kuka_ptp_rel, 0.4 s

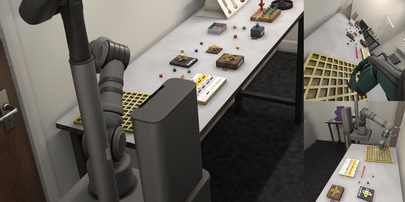R joints 75 46 46 81 105 -75 -72, 352 -441 939, -2 -4 -100, -49 -87 4, 0, tips 15 32 90, 16 45 92, 6 37 54. Torso joints 526. Base. Camera -741 891 1844, 50 -71 -50, -85 -52 -11

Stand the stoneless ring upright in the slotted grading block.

PTP_REL {A1 1.93, A2 -1.91, A3 0.50, A4 3.29, A5 -0.23, A6 2.54, A7 -0.56}
